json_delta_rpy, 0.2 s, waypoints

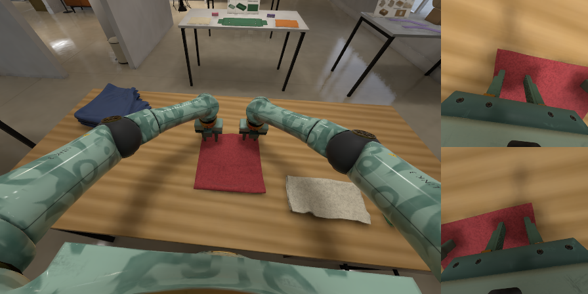R 608 -87 863, 23 1 -97, 2 -100 0, 40. L 589 91 862, 12 -1 -99, 1 -100 1, 41. Base. Camera 123 6 1421, 60 5 -80, 8 -100 0

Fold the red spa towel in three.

{"right": {"position": {"x": 10.9, "y": -5.1, "z": 2.4}, "rotation": {"roll": -0.1, "pitch": -0.4, "yaw": 0.0}}, "left": {"position": {"x": 13.6, "y": 6.1, "z": 2.3}, "rotation": {"roll": 0.2, "pitch": -2.0, "yaw": 0.5}}}
